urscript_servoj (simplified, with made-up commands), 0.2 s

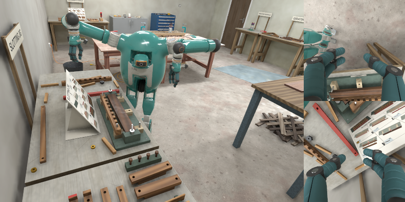R joints 102 93 -72 103 112 -102 41, 398 -373 323, 0 1 -100, 100 -9 0, 38, tips 0 -28 145, 12 27 147, -12 27 147. L joints 90 83 -69 123 -76 89 80, 369 259 213, 0 0 -100, 94 34 0, 40, tips 0 29 145, 12 -28 147, -12 -28 146. Torso joints 483. Base. Camera 1503 180 721, -86 -4 -51, -9 99 8
right: servoj([1.7859, 1.6217, -1.2620, 1.7955, 1.9499, -1.7779, 0.7080])
right: rq_move(179)
right: set_thumb([0.000, -0.028, 0.145])
right: set_index([0.012, 0.027, 0.147])
right: set_middle([-0.012, 0.027, 0.147])
left: servoj([1.5743, 1.4490, -1.2064, 2.1426, -1.3283, 1.5511, 1.3963])
left: rq_move(175)
left: set_thumb([0.000, 0.029, 0.145])
left: set_index([0.012, -0.028, 0.147])
left: set_middle([-0.012, -0.028, 0.146])
set_torso([0.483])
set_base([0.000, 0.000, 0.0000])

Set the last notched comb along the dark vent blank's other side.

right: servoj([1.7864, 1.6185, -1.2622, 1.7947, 1.9495, -1.7785, 0.7099])
right: set_thumb([0.000, -0.027, 0.145])
right: set_middle([-0.012, 0.028, 0.147])
left: servoj([1.5724, 1.4505, -1.2070, 2.1417, -1.3298, 1.5496, 1.3937])
left: rq_move(176)
left: set_thumb([0.000, 0.029, 0.146])
left: set_middle([-0.012, -0.028, 0.147])
set_base([-0.031, -0.009, -0.1082])
